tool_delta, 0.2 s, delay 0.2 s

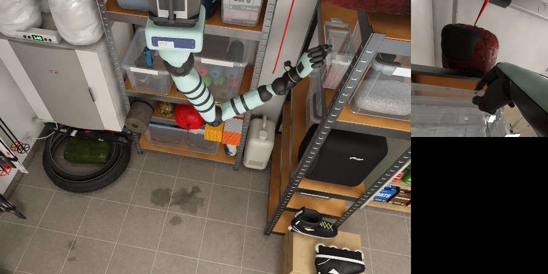R 493 776 976, 91 -39 15, -34 -89 -30, 0, tips 16 36 123, 21 56 126, 5 45 63, -12 43 55, -28 40 51. Base. Camera 2341, 2 81 58, 100 -3 0

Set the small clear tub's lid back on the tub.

R499491497504498500500t510534482i498468481m500500501r500499501l500500500 B500500500
